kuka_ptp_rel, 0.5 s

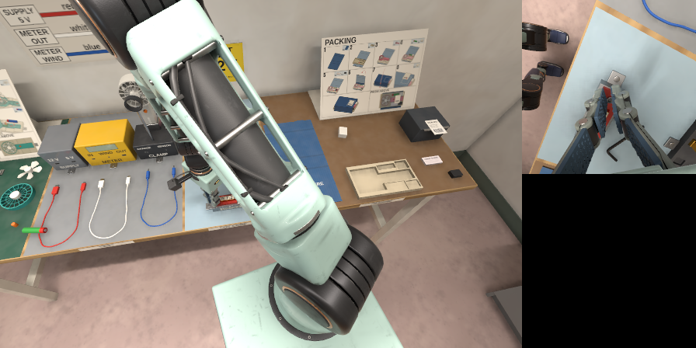R joints -31 40 -14 126 33 17 48, 391 121 53, 1 1 -100, 86 50 1, 9. Torso joints 430. Base. Camera -14 110 754, 52 -19 -83, -35 -94 0

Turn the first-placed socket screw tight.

PTP_REL {A1 -11.95, A2 3.74, A3 -14.06, A4 -1.18, A5 19.53, A6 7.03, A7 44.75}
GRIP(0.0)
